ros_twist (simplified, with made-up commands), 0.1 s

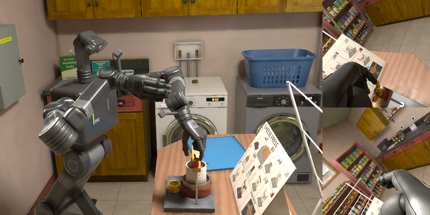R 476 -162 524, 80 57 -16, 59 -81 4, 96, tips 15 -12 123, 21 106 124, 4 106 125, -13 107 122, -28 104 102. L 559 -103 235, -2 -6 -100, -96 28 0, 31, tips 15 -17 124, 15 -81 125, 7 -44 74, -10 -40 66, -21 -39 60. Base. Camera 1035 -1310 874, -42 85 -32, 90 44 -3

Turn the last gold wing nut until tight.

right_twist: {linear: {x: 0.000, y: 0.000, z: 0.000}, angular: {x: 0.00, y: 0.00, z: 0.00}}
right_gripper: {position: 0.096}
right_thumb: {thumb_x: 0.000, thumb_y: 0.000, thumb_z: 0.000}
right_index: {index_x: 0.000, index_y: 0.000, index_z: 0.000}
right_middle: {middle_x: 0.000, middle_y: 0.000, middle_z: 0.000}
right_ring: {ring_x: 0.000, ring_y: 0.000, ring_z: 0.000}
right_little: {little_x: 0.000, little_y: 0.000, little_z: 0.000}
left_twist: {linear: {x: 0.030, y: -0.002, z: -0.009}, angular: {x: 0.10, y: -0.03, z: -0.31}}
left_gripper: {position: 0.026}
left_thumb: {thumb_x: 0.000, thumb_y: 0.000, thumb_z: 0.000}
left_index: {index_x: -0.002, index_y: 0.047, index_z: -0.006}
left_middle: {middle_x: 0.000, middle_y: 0.000, middle_z: 0.000}
left_ring: {ring_x: 0.000, ring_y: 0.000, ring_z: 0.000}
left_little: {little_x: -0.002, little_y: 0.000, little_z: -0.011}
cmd_vel: {linear: {x: 0.000, y: 0.000}, angular: {z: 0.00}}
